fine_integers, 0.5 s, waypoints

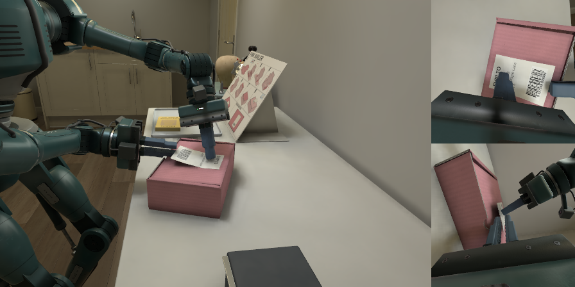R 473 -30 896, 96 23 -13, 13 0 99, 10. L 566 -23 890, 24 -35 -91, -97 1 -26, 0. Base. Camera 667 -641 1179, -13 91 -39, 99 16 3
47320,-3025,89567,12004,14709,13292,1000,56607,-2257,88994,20640,-21866,6596,0,0,0,0

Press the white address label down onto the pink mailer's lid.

42326,-5700,91749,12021,14723,13290,4000,53572,-2070,89478,20669,-21864,6444,72,-5,-20,0
